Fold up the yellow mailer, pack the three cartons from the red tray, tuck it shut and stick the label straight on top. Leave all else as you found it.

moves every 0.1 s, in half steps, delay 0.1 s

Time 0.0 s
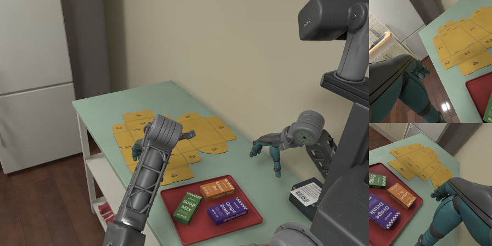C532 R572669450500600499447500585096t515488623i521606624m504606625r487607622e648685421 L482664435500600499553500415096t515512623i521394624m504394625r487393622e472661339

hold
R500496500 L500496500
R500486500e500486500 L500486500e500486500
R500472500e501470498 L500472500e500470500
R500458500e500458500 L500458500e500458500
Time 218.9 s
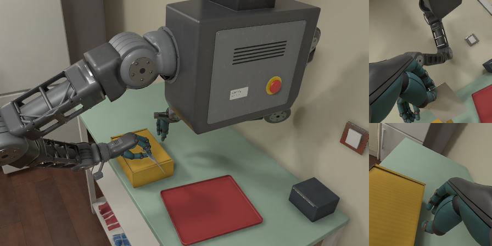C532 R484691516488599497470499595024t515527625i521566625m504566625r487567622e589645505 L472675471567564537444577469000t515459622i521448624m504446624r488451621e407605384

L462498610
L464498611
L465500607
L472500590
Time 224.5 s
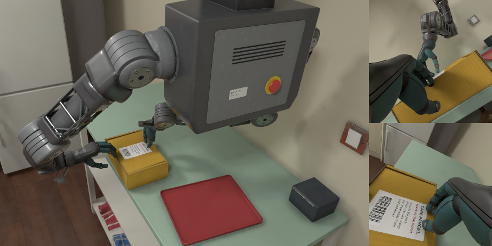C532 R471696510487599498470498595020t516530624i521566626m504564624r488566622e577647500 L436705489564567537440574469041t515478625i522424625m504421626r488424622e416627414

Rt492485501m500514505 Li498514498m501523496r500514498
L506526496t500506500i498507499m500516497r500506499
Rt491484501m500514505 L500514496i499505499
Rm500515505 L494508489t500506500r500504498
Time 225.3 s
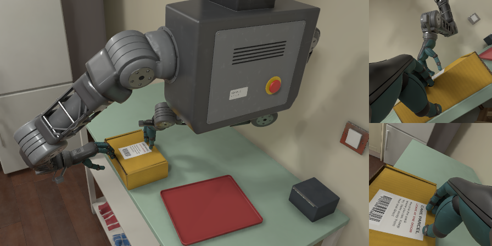C532 R471696510487599498470498595034t509519625i521566626m504569626r488566622e576647500 L434705488563569537440573467049t515485625i521425625m504417625r488427620e415626412

R489514489t500497500 L519530497r500494501
R479516483t503500500m499510503 L517526496m500521497
R475518477498500499500t505503500m500507503 L519524497m501522497
R473518476t505506500m500505503 L520524497m501523497
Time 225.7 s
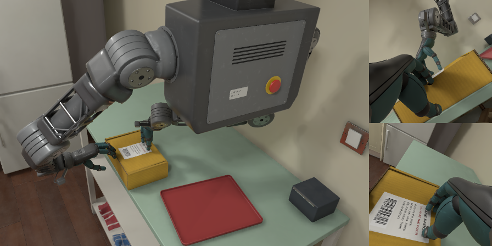C532 R467696508488599499471498596038t510518625i521566626m502574627r488566622e571647498 L435706488563568538441573467050t515485625i521423626m503417624r488422621e416627412

R474520474t504508499m501502502 L522524500m501523498
R474520474t503507499m502500502e470496490 L524526499i500498500m501523498
R477520476t502505499m502498502e471496491 L525526502m501524498r500499501
R477520476m502497502e470496488 L529528503i500496500
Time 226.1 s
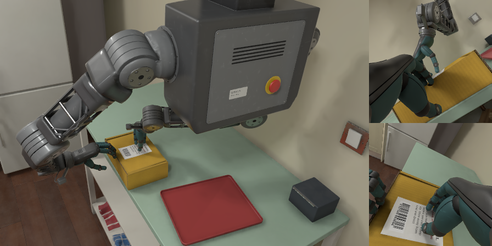C532 R460696504488599500471497596029t514526624i521566626m503573626r488566622e565646496 L435705489563568538441574467048t515485625i521425625m504419625r488424621e416627412

R478522474m502497502e471498486 L531528504m500524497r499497501
R478522474t500501500m502497501e470494490 L533528503i499494501r499495501
R480522475m501498501e467490502 L535530503i499492501m500523496
R485520479e473490508 L535530505i499491501r499493502
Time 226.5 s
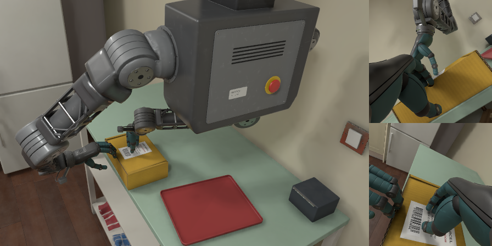C532 R453697500488599499471497596025t515527624i521566626m505567625r488566622e558644495 L436705489563568538441574467046t515485625i521427624m504421625r488426620e416627412

Rm500500502e487494506 Li499489501r499491502
Li499488502r499490502
Rt502498501m500502502 L535532505i499487502r499489502
Rt503498501 Li499486502r499488502
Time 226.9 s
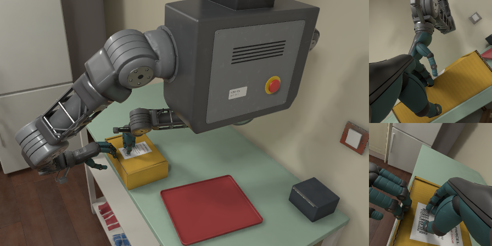C532 R452697499488599499470498595023t513528624i521566626m504565625r488566622e556643496 L436705489563568538441573467046t515485625i521427625m504421625r488425621e416627412

R507518492 L530526506i500485501r499488502
R498518488e487496501 L522518505i500484501r499487502
R491516485t503498501m500503503e477492504 L516514504i500483501
R486514486t503497501e473488502 L516514504i500486500r498486502
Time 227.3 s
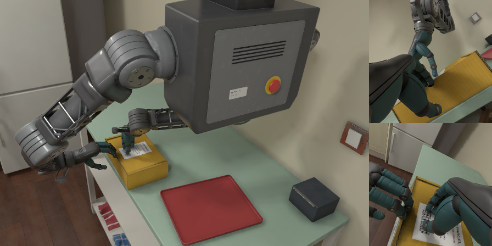C532 R449697498488599498470498595022t514528624i521566626m504565625r488566622e553642497 L436704489563568537440573467052t515485625i521414626m504423625r488425621e415626412

R487508488t503493501i500503500m500508503r500503500e476486505 L514514503i500496500r498485501
R493494495m500509502e483484521 L508510501i500508500m500520497
R505474504t500490500i500509500m501516502r500509500e494482541 L503506499i500509500r498483501
R519454506t499485499i500516500m501521499r500516500e505480556 L489504491i500507499m500516497r501505499
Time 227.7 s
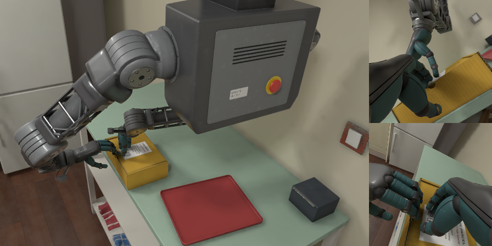C532 R448695497488599498470499595035t517522625i521570626m504574627r487570622e549639501 L436703489563569537440573467048t515485625i521418626m504427626r486410623e414625411

R539446499t498488499m500512498r500513500e522484558 L474498483t500508500i500495499m500505499r501502499
R567448488m499505498r500510500e546496547 L456486471m500503499
R583450482e562506534 L444464462m500497499
R588450480m500499500e565508526 L446436459m500493499
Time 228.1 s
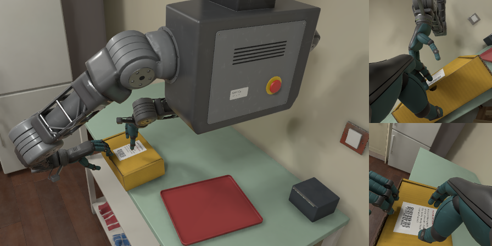C532 R460683496488599497470499595060t515510624i521584626m504585625r487585622e557638511 L428700484562570536439571465055t515492625i521414625m504430625r487413622e411621408

R580454483m500499500e558506521 L456428460m500486500
R566464486e546504514 L468438468m500487501
R545478490e529502508 L480458479m500490501
R521490496 L491480490m500495500
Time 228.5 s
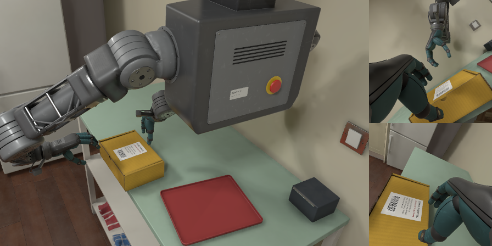C532 R474675493488599497470499595060t515509624i521584626m504585625r487585622e567639514 L421687478561571535439571465064t515493625i521413625m504415626r487412622e406612398

hold
hold
hold
hold
L517514511498500499500
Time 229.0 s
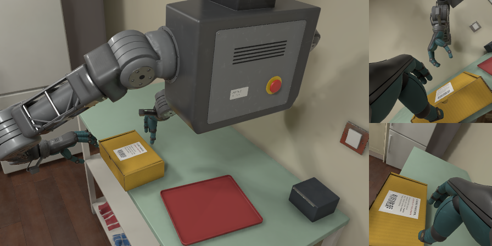C532 R475675492488599497470499595060t515509624i521584626m504585625r487585622e567639514 L420686477562570535439571465065t515493625i521413625m504413625r487412622e405611398

L537528521494502498500
L560546533491504494500
L569554539491504494500
L570556539491504494500
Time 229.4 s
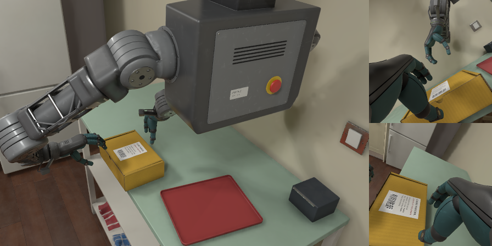C532 R475675492488599497470499595060t515509624i521584626m504585625r487585622e567639514 L433696484565570530441571462065t515493625i521413625m504413625r487412622e409618404

L558552532493504497500
L535546521496502498500
L516540509498500499500
L504534502
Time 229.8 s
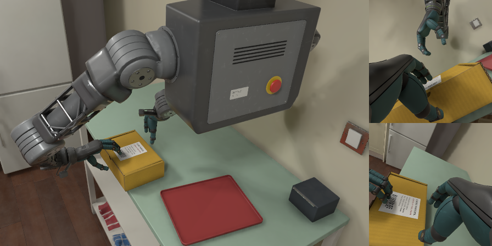C532 R475675492488599497470499595060t515509624i521584626m504585625r487585622e567639514 L440704487566570527441571461065t515493625i521413625m504413625r487412622e414625412

L500526500
L500516500
Lm500504501r501502500
L514510508m499506501
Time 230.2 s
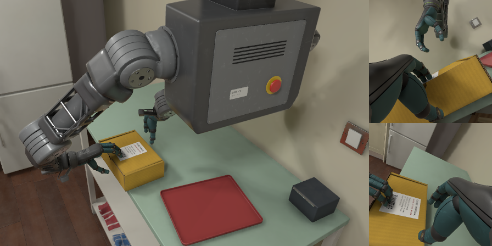C532 R475675492488599497470499595060t515509624i521584626m504585625r487585622e567639514 L439706488567569528442572462068t515493625i521411625m505408625r488410621e416627414

L526510515i500503501m499507501
L535508521m499508501r500503500
R504500502 L537510519i500503501m499509500
L536510519m499509500r500503500
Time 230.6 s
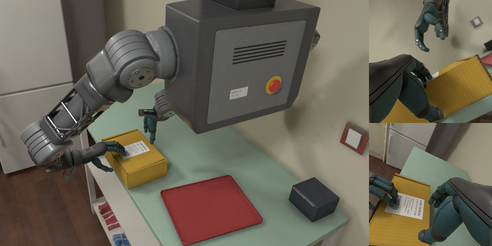C532 R474675492488599497470499595060t515509624i521584626m504585625r487585622e567639514 L444706491567569528442572462067t515493625i521413626m504409625r488412621e417628415

L536510517m499509500
L528500511i500502500m499510500
L516490502r499501501
L497482492m500509500
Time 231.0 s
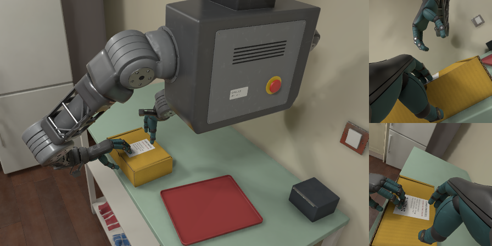C532 R475675493488599497470499595060t515509624i521584626m504585625r487585622e567639514 L449705494567569528442572462062t515493625i521415626m503417625r487414622e417628414

L477472482i500499500r500499500
L454460470m501498500r500499500
L439450458m501494500
L433446451m500493500r500499500
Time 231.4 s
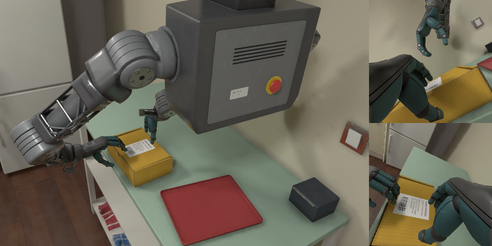C532 R475675493488599497470499595060t515509624i521584626m504585625r487585622e567639514 L439696487566570527441571461063t515493625i521414626m504416625r487413622e411622407

L436448450m500496500
L448456457
L462466467
L479482483
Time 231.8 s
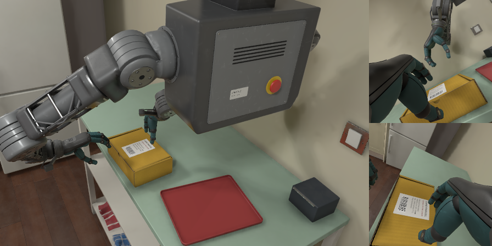C532 R475675493488599497470499595060t515509624i521584626m504585625r487585622e567639514 L429688479566570527441571461064t515493625i521414626m504414625r487413622e406613400

hold
hold
hold
hold
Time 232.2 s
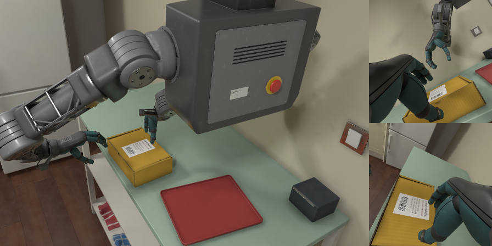C532 R475675493488599497470499595060t515509624i521584626m504585625r487585622e567639514 L428687479566570527441571461064t515493625i521414626m504414625r487413622e406613400

hold
hold
hold
hold
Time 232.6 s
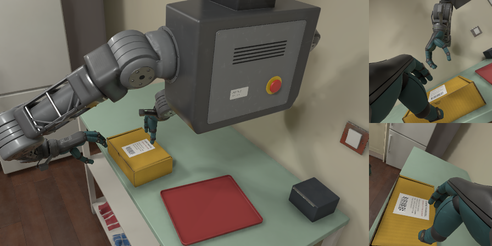C532 R475675493488599497470499595060t515509624i521584626m504585625r487585622e567639514 L428687479566570527441571461064t515493625i521414626m504414625r487413622e406613400

hold
hold
hold
hold
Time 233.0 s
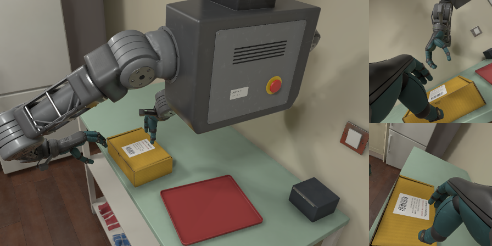C532 R475675493488599497470499595060t515509624i521584626m504585625r487585622e567639514 L428687479566570527441571461064t515493625i521414626m504414625r487413622e406613400

done
